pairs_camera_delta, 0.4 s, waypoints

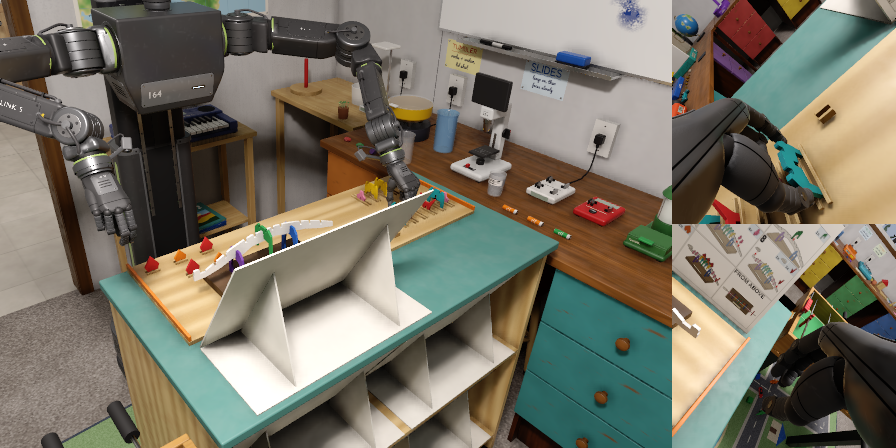R -388 19 1000, -4 86 51, 64 41 -64, 19, tips 13 24 105, 20 55 105, 5 55 105, -9 34 55, -19 34 49. L 161 -39 1391, -4 86 51, -64 -42 65, 31, tips 13 -9 105, 13 -69 106, 5 -37 57, -8 -34 51, -18 -34 46. Base. Camera 721, 4 -86 -51

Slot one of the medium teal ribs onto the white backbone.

R: position x=+0 y=+0 z=+0 rotation rx=+0.0 ry=-0.2 rz=+0.0 grip=+1 thumb thumb_x=+0 thumb_y=+0 thumb_z=-1 index index_x=+0 index_y=+0 index_z=+0 ring ring_x=+0 ring_y=+0 ring_z=+0 little little_x=+1 little_y=+0 little_z=-1 | L: position x=-5 y=-11 z=-12 grip=-14 thumb thumb_x=+0 thumb_y=-5 thumb_z=+0 index index_x=+0 index_y=+5 index_z=+0 middle middle_x=+0 middle_y=+0 middle_z=-1 ring ring_x=+0 ring_y=-1 ring_z=-1 little little_x=+0 little_y=+0 little_z=+0 | base forward=+0 left=+0 turn_left=+0.0
